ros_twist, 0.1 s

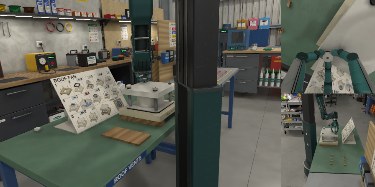R 16 -452 993, 1 0 -100, 56 83 0, 27, tips 0 -22 153, 18 10 153, -20 11 153. Base. Camera 190 777 1233, -11 -96 -26, -99 13 -6

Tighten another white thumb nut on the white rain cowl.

twist: {linear: {x: 0.000, y: 0.000, z: 0.000}, angular: {x: 0.03, y: -0.02, z: -1.77}}
gripper: {position: 0.009}
thumb: {thumb_x: 0.000, thumb_y: 0.102, thumb_z: -0.054}
index: {index_x: -0.128, index_y: -0.072, index_z: -0.091}
middle: {middle_x: 0.128, middle_y: -0.072, middle_z: -0.090}
cmd_vel: {linear: {x: 0.000, y: 0.000}, angular: {z: 0.00}}
